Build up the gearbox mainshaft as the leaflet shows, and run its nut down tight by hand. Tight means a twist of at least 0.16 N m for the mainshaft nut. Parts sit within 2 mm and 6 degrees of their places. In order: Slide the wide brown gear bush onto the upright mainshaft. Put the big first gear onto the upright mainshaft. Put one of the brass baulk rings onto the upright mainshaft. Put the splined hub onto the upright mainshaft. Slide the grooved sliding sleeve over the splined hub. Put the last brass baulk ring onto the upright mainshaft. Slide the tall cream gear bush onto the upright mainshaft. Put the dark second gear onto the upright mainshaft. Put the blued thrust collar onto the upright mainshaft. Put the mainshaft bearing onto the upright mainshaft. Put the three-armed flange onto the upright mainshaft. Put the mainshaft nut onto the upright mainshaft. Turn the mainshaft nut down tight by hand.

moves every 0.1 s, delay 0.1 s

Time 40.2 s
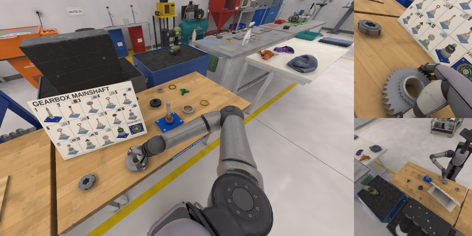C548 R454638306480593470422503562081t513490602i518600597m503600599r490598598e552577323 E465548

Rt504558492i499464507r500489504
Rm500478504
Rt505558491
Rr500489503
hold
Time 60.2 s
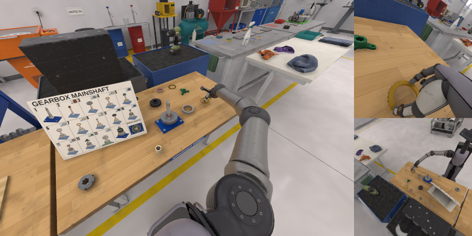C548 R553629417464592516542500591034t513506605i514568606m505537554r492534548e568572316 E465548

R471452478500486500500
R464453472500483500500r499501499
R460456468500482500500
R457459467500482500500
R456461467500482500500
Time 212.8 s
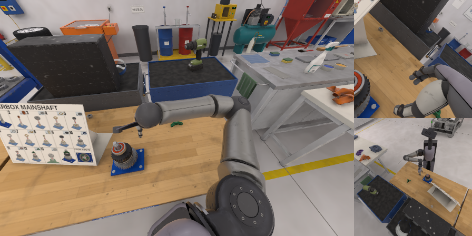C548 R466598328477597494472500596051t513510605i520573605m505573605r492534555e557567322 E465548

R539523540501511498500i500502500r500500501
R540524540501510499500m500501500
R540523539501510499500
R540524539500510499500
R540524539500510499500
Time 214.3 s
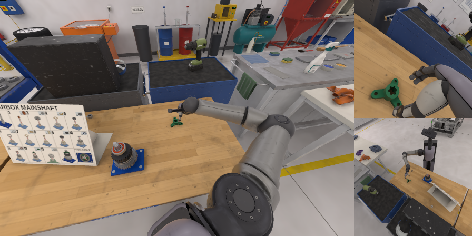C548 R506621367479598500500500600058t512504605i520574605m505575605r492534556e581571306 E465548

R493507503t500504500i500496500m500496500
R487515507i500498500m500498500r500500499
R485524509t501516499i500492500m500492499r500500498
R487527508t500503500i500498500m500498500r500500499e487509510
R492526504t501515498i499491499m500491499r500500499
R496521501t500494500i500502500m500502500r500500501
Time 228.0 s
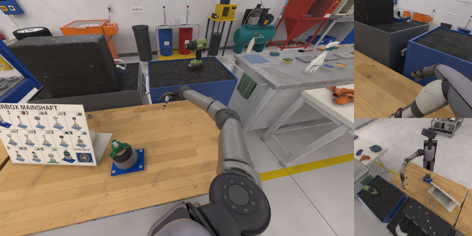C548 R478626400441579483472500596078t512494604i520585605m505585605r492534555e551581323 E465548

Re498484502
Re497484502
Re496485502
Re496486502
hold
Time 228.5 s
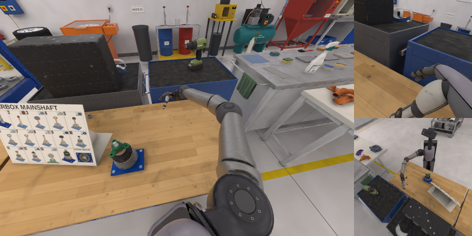C548 R478626400441579483472500596078t512494604i520585605m505585605r492534555e549573324 E465548

hold
hold
hold
hold
B503505501
B509513504
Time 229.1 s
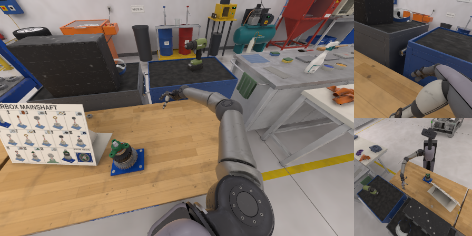C548 R478625400441579483472500596078t512494604i520585605m505585605r492534555e549571324 E465548

B515523507
R495499499500500500500 B521532509
B525540511
B529547513
B532551515
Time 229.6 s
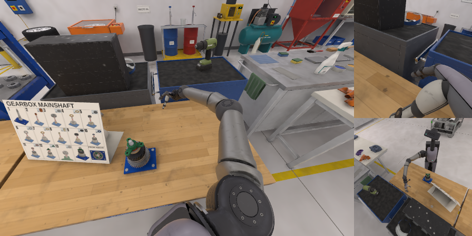C548 R477625400441579483472500596078t512494604i520585605m505585605r492534555e544571324 E465548

B535554516
B536556516
B535556516
R500499499 B534554516
B532550515
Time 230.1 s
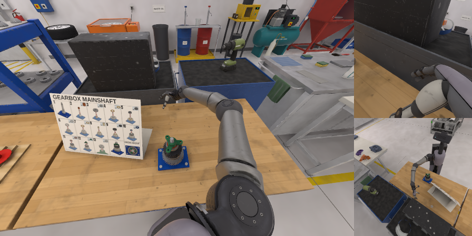C548 R478625400441579483472500596078t512494604i520585605m505585605r492534555e549571324 E465548

B529545513
B524538511
B519530508
B514522506
B508513504
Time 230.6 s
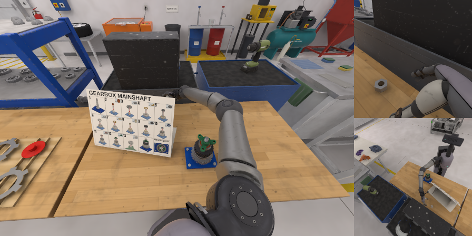C548 R479625400441579483472500596078t512494604i520585605m505585605r492534555e549571324 E465548

hold
hold
hold
hold
hold
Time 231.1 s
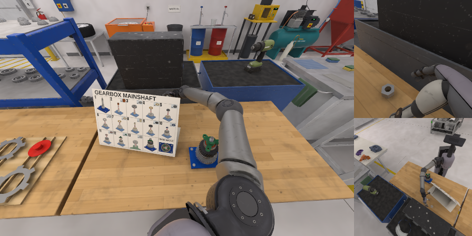C548 R478625400441579483472500596078t512494604i520585605m505585605r492534555e548571324 E465548

hold
hold
hold
hold
Rt500499500i498501500m499490499
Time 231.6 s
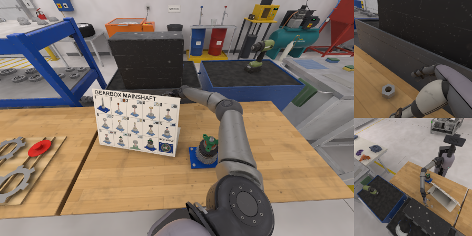C548 R478625400441579483472500596078t512494604i520585605m505585605r492534555e549571324 E465548

Rt500497499i496502499m499471491
Rt500496499i494503499m499457472
Ri495503499m500463462
Rm501480466
Rm501494482
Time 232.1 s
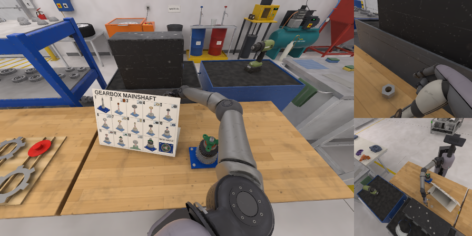C548 R478625400441579483472500596061t512490603i514588604m505538569r492534555e549571324 E465548

Rm501499493
Rm500500498
R496500498t500506501i499489501
R489503498501500499500t500511501i499483501
R481507498501500498500t501514501i500485501
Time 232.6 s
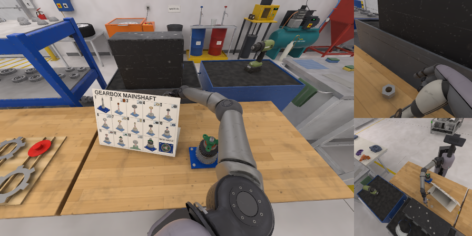C548 R477626400441579483472500596051t512495604i512579605m505537562r492534555e548571325 E465548

R476510498501500497500t500512500i500488500
R475511498501500497500t500511500i500494500
R476513497501500497500t500503500i500495500
R480515497501500497500t500501500i500499500
R485516498t500502500i500496500
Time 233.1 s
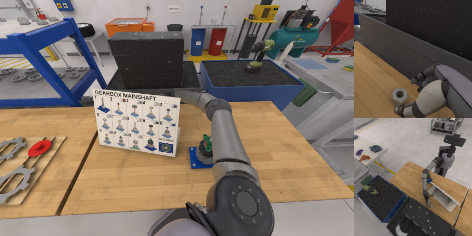C548 R467631399445582484472500596032t513508605i513568605m505537562r492534555e538572326 E465548

R490516499t501511499i501489499m500500498r500500499
R495515498t500503500i500501500m500499500r500500501
R498512499i500503500m500500501
R500507499m500500501r500500501
R500502499
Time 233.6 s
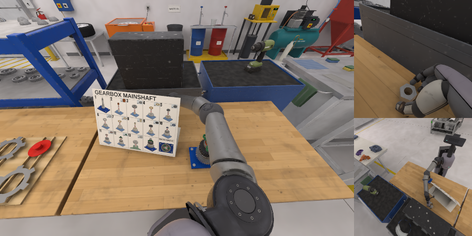C548 R464638399445582484472500596027t513512605i513566605m505536562r492534556e535576326 E465548

Ri500501500
Rt500506500i500495500
hold
hold
Rt500505500i500496500
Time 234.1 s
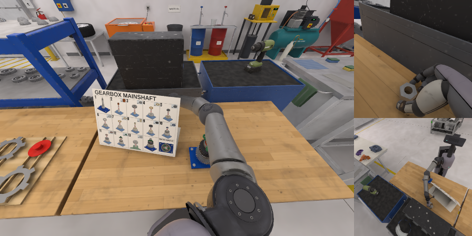C548 R464638399445582484472500596021t513516605i513563605m505537562r492534556e534577326 E465548

Rt500504500i500496500
Rt500504500i500496500
Rt500505500i500496500
Rt500502500i500499500
Rt501509498i501492498m500500499r500500499
Rt501516495i502484495m500500497r500500497
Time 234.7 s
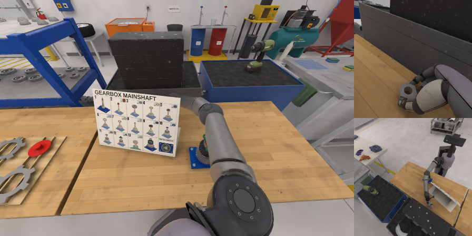C548 R464638399445582484472500596016t513520605i513560605m505536562r492534556e534577326 E465548

Rt502520494i503480494
Rt501519494m500500497
Rt501519494m500500497r500500498
Rr500500498
Rt502519494m500500497r500500498
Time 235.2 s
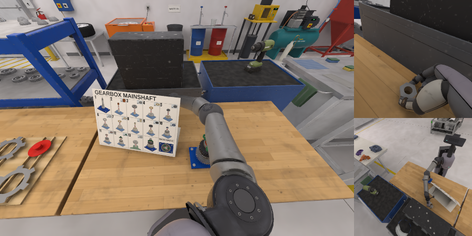C548 R464638399445582484472500596014t512522604i514559605m505537558r492534552e534577326 E465548

hold
Rm500500497r500500498
hold
R500498498
Rt503519494m500501498r500501498
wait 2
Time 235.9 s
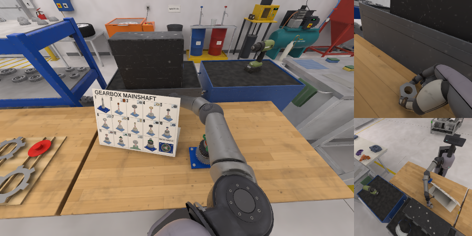C548 R464638399445582484472500596014t513522604i514559605m505537553r492535548e535577326 E465548

R501489499
R504480500r500501499
R508471500
R513468500500500499500
R522463501
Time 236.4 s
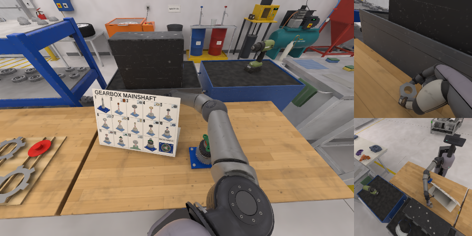C548 R467630400445582484472500596014t513522604i514559605m505538553r492536547e538571326 E465548

R530460501
R532462500
R530468499
R523476499
R516482499e516498495
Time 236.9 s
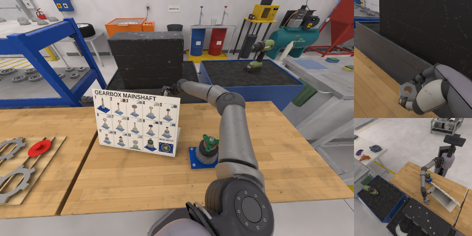C548 R478616400446583484472500596014t513522604i514559605m505538553r492536547e548563324 E465548

R509490499e510502497
Re505503499
hold
hold
hold
B499499499
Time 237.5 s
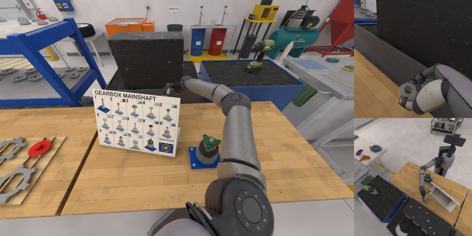C548 R482613400446583484472500596014t513522604i514559605m505538553r492536547e552563323 E465548

B492497494
B480493485
B466488475
B455484466
R503496496 B447482460
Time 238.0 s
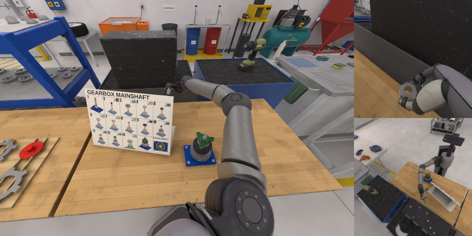C548 R483614400446583484472501596014t513522604i514559605m505538553r492536547e554563322 E465548

B445482458
B447483460
B453484465
B463487472
Rt503519494r500501500 B477492482
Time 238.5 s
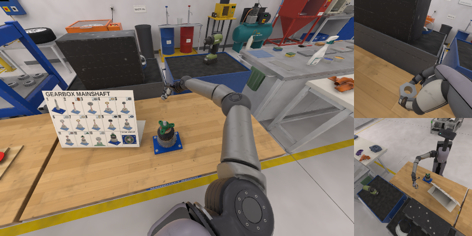C548 R481613400446582484472500596014t513522604i514559605m505538553r492536547e551563324 E465548

B491497492
hold
hold
hold
hold
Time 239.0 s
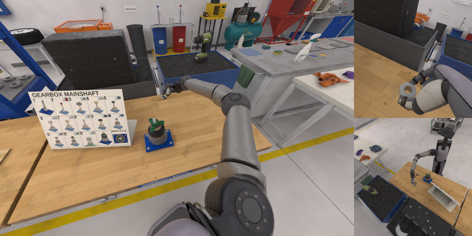C548 R482613400446583484472500596014t514522604i514559605m505538553r492537547e553563323 E465548

hold
hold
hold
R499493489500498500500
R499487478500496500500
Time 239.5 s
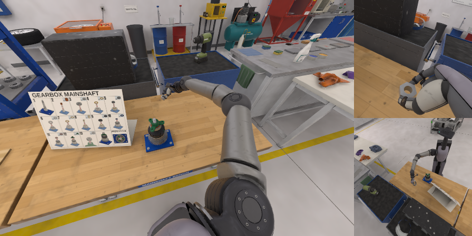C548 R482613400446583484472500596014t514522604i514559605m505538553r492537547e553563323 E465548

R499478465501492500500
R498473455501488500500
R497470450501485500500
R496469448501484499500
R496469447501483499500
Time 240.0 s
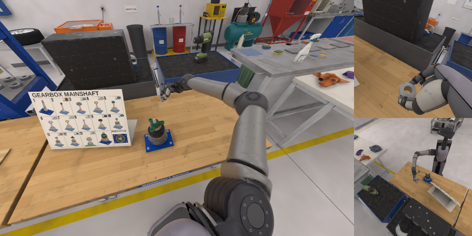C548 R481604386448583478459499591014t514522604i514559605m505538553r492537547e562558318 E465548

R496469447501483499500
R496470446500483500500
R496472446500483500500
R495476445500483500500
R495482445501484499500
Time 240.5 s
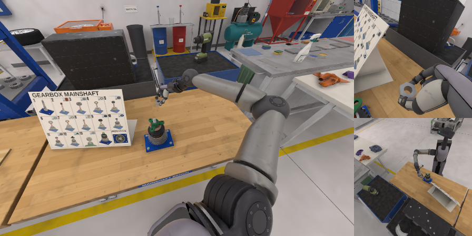C548 R480591362456583467438498578014t514522604i514559605m505538553r492537547e572558312 E465548

R494491449501488499500
R494500456500492500500
R495505467
R496506477
R497504487
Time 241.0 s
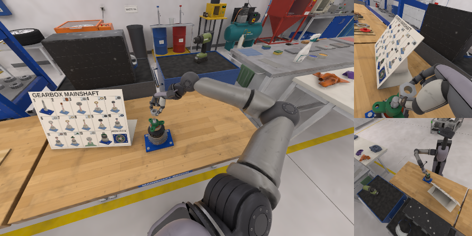C548 R478588341462584461426498567014t514522604i514559605m505538553r492537547e578560308 E465548

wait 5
R499500499
hold
hold
R499501499
R499503499
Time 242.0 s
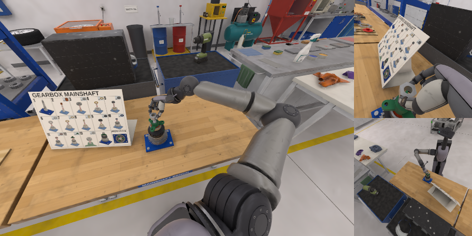C548 R477590338462584461426498567014t514522604i514559605m505538553r492537547e578561308 E465548

R499505499501500500500
R499506500
R499506500
R499506499
R499506499
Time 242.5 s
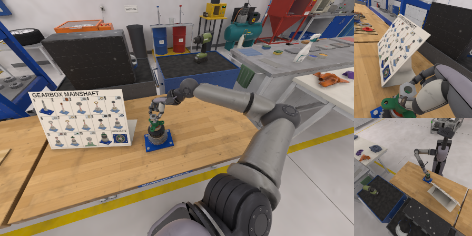C548 R477592338462584461426497567014t514522604i514559605m505538553r492537547e579561308 E465548

R500506499
R499507499t500519494i501481494
R499506499
R499506499
R499506500
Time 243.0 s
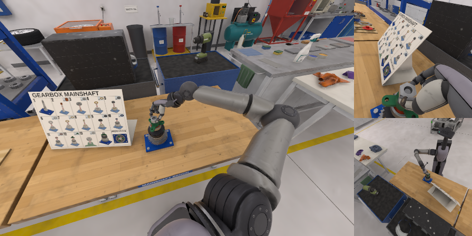C548 R477595338462584461426497567014t515521604i512558605m505538553r492537547e579562308 E465548

R499499500
hold
hold
hold
Rt499519494i503481494
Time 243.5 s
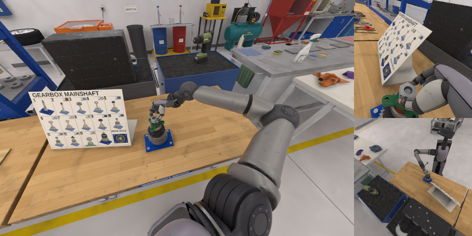C548 R477595338462584461426497567015t514521605i513558605m505538553r492537547e579562308 E465548

hold
R499500500t499516496i503485496
Rt500506499i501494499
Rt500499500i500501500
Rt500498500i499502500
Rt500497500i500503500
Rt500497500i500504500
Rt499493499i500507500m500499504r500498503
Ri500505500m500498506r500499504
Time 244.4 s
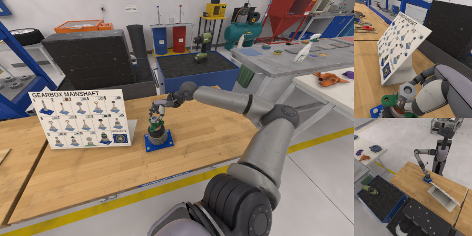C548 R477595338462584461426497567022t515516605i512563605m505537553r492536548e579562308 E465548

Rt498496500m500499507r500499504
Rm500500505r500499505
Rm500501504
R499499498505500495500r500499504
R498498498511500490500
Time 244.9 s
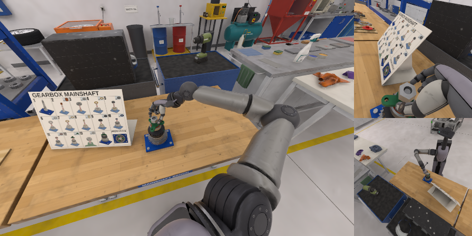C548 R477595338462584461426497567027t513512605i512566605m505536561r492534554e579562308 E465548

R497498497515499486500m500500501
R496498497517499484500
R496498496517500484500
R497498497517500484500
R497499497516500484500
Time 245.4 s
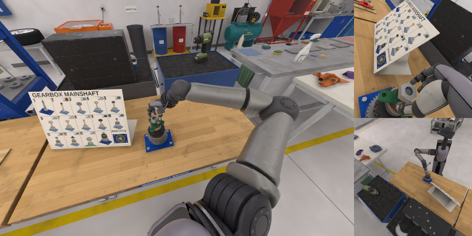C548 R477595338483597483425498566027t513512605i512566605m505537562r492534556e575556310 E465548

R497499497516500484500
R497499497511500489500
R498499498506500494500
hold
Rt500504500i500497500
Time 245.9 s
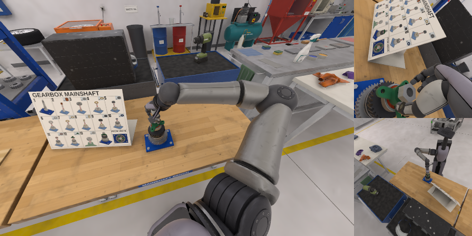C548 R477595338500600500424500565027t513512605i512566605m505537562r492534556e569548312 E465548

Rt500505500i500495500
Rt500505500
Rt500505500i500496500
Rt500505500i500496500
Ri500496500
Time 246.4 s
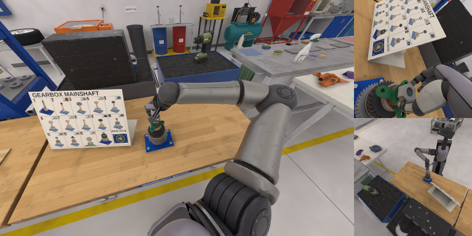C548 R476595338500600500424500565018t513518605i512561605m505537562r492534556e569548312 E465548

Rt500499500i500496500
Ri500496500
Rt500505499
Rt501514497i502490498m500500498r500500498
Rt502521495i503483495m500500497
Rt502521494i503482494r500500497
Rt501521494i502480493m500500497
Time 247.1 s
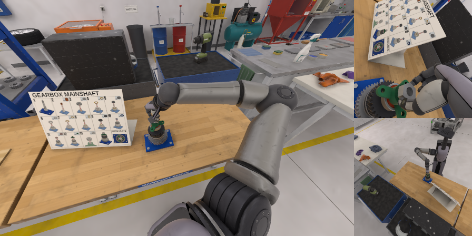C548 R476595338500600500424500565014t513520604i513557605m505537560r492534553e569548312 E465548

Rm500500497r500500498
R499500499r500500498
Rt502521494m500500497r500500498
hold
Rm500500498r500500498
Rm500500498r500500498
hold
R499500500500501500500m500501498r500501498
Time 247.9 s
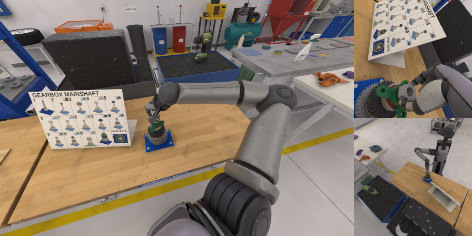C548 R476595338500600500424500565014t512520605i512557605m505537554r492534549e569548312 E465548

R499500500500509500500
R499500499500520500500
R499500499500538500500e480482504
R499500499500553500500i503481494r500501499
R499500499500563500500
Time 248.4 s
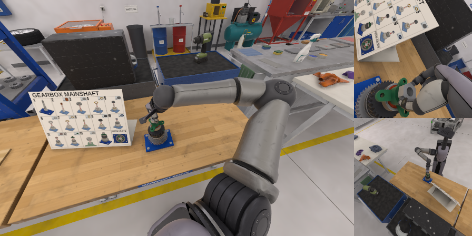C548 R476595338500600499456501590015t512521605i512557605m505538553r492535547e562542313 E465548

R499500500501566500500e442467505
R499500499501567500500
R499500499501567500500e440483503
R499500499501567500500
R499500499500567499500e444485492
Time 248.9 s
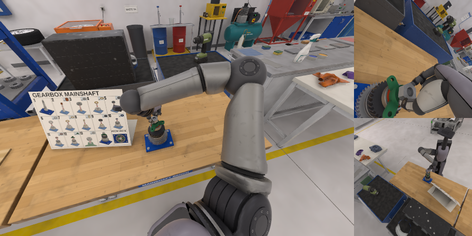C548 R477595338500600500545500589015t512521605i512557605m505538553r492536547e542531314 E465548

R499500499500567499500e444479482
R500500499500567499500e444477474
R500500499501567500500e447483473
R499500499501565500500e452491475
R499500499501555501500e462497481
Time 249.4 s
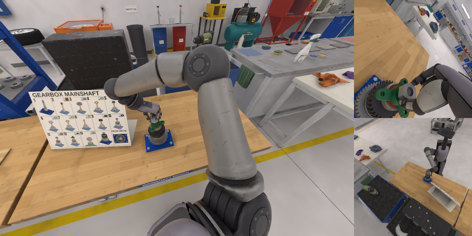C548 R477595338501600499600499506015t512521605i512557605m505538553r492536547e517524307 E465548

R499499500501542501500e473500487
R499499500501525501500
hold
R499500499500503500500
hold
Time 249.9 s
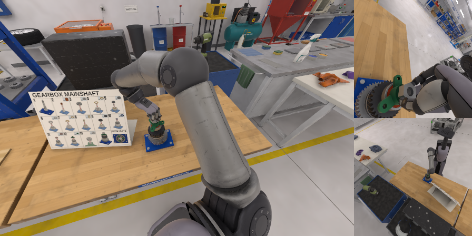C548 R477595338500600500591500458014t512521605i512558605m505538553r492536547e506523301 E465548

hold
Rt502511497i502489497
Rt500501500i500499500
Rt500499500i500501500
Rt500497500i500502500
Rt500496500i500503500
Rt500493500i500506500m500499502r500499502
Rt500493500i500507500m500499505r500499504
Ri500504500r500498506
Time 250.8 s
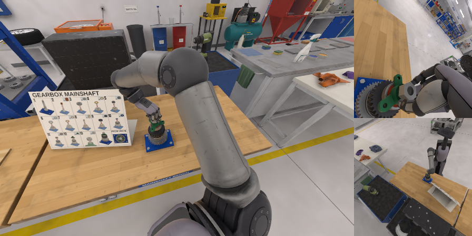C548 R477595338500600500591500458021t512517605i512563605m505537553r492536547e506523301 E465548

R500499499m500500505r500498505
Rt501499500m500500505r500499505
hold
Rm500500503e496498496
R500499498500496500500
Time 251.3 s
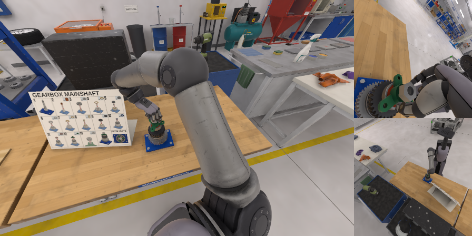C548 R477595338500600500591500458028t513512605i512567605m505536561r492533555e505523301 E465548

R500499498501486500500
R500499499501472500500
R500499499500455500500
R500499499500443500500e515480483
R499498498500437500500
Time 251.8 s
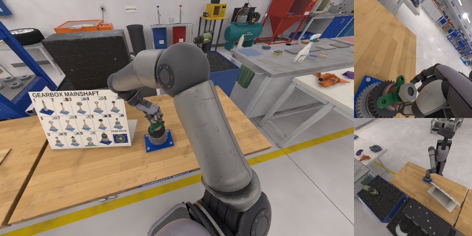C548 R477595338500600500600500497028t513512605i512567605m505537562r492534555e507518295 E465548

R500498498500435500500e531478485
R500499499500435500500
R500499499500435500500e545484493
R499499499500435500500
R499499499501435500500e557496502
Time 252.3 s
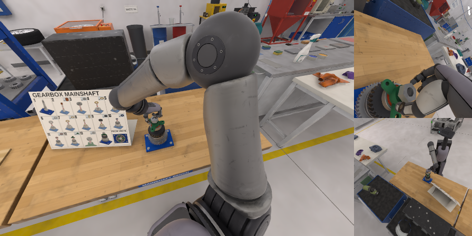C548 R477595338500600499556500583028t513512605i512567605m505537562r492534555e524510291 E465548

R500500499501435500500
R500500498500435500500
R500499498500435500500e567523517
R499499499500436500500e567536523
R498500499500440501500e566555532
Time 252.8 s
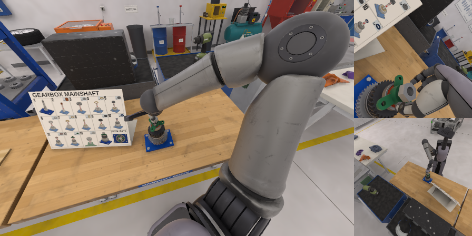C548 R477595337500600499459501591028t513512605i512567605m505537562r492534555e552516297 E465548

R499500501501443501500e557567534
R500500501501445500500
R500499501501446500500
R499499499501444500500
R499499499500441500500
